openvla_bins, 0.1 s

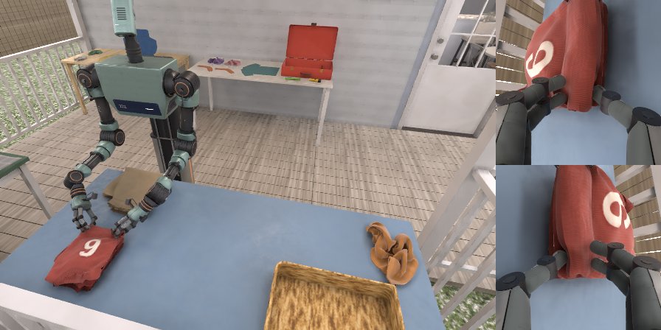R -695 272 1161, 43 87 -23, -13 -20 -97, 26, tips 0 -22 144, 12 21 146, -12 22 146. L -549 291 1136, -69 72 -5, 14 19 97, 29, tips 0 23 145, 12 -23 147, -12 -22 146. Base. Camera 1761, 1 -81 -59

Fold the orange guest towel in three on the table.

128 127 129 128 128 128 51 128 128 129 128 128 128 128 128 128 129 127 129 128 128 128 63 128 128 128 128 128 128 128 128 128 128 128 128
